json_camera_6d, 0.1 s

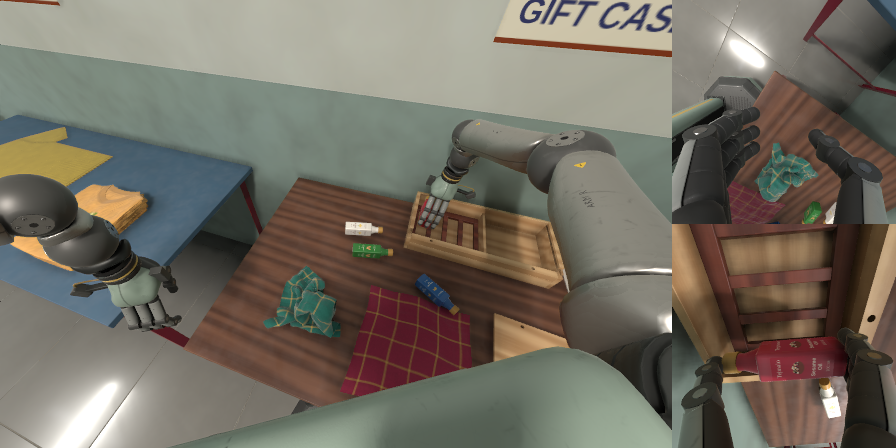R 338 -54 870, -12 61 78, -34 71 -62, 126, tips 0 -79 143, 23 69 148, 0 76 146, -23 76 145. L -369 175 531, 0 65 76, -20 -75 63, 56, tips 0 38 145, 23 -36 146, 0 -36 146, -23 -36 146. Base. Head -12 50. Camera 1535, 0 -64 -77
{"right": {"position": [0.338, -0.054, 0.870], "rotation": [0.932, 0.342, -0.120, -0.340, 0.711, -0.616], "gripper": 0.126, "thumb": [0.000, -0.079, 0.143], "index": [0.023, 0.069, 0.148], "middle": [0.000, 0.076, 0.146], "ring": [-0.023, 0.076, 0.145]}, "left": {"position": [-0.369, 0.175, 0.531], "rotation": [-0.980, 0.150, -0.131, -0.199, -0.749, 0.632], "gripper": 0.056, "thumb": [0.000, 0.038, 0.145], "index": [0.023, -0.036, 0.146], "middle": [0.000, -0.036, 0.146], "ring": [-0.023, -0.036, 0.146]}, "base": [0.000, 0.000, 0.000], "head": [-0.210, 0.871]}

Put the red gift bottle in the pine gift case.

{"right": {"position": [0.338, -0.049, 0.874], "rotation": [0.933, 0.338, -0.127, -0.340, 0.706, -0.622], "gripper": 0.123, "thumb": [0.000, -0.066, 0.148], "index": [0.023, 0.069, 0.148], "middle": [0.000, 0.064, 0.150], "ring": [-0.023, 0.070, 0.148]}, "left": {"position": [-0.369, 0.175, 0.531], "rotation": [-0.980, 0.151, -0.130, -0.199, -0.749, 0.632], "gripper": 0.055, "thumb": [0.000, 0.038, 0.145], "index": [0.023, -0.036, 0.146], "middle": [0.000, -0.036, 0.146], "ring": [-0.023, -0.036, 0.146]}, "base": [0.000, 0.000, 0.000], "head": [-0.210, 0.871]}
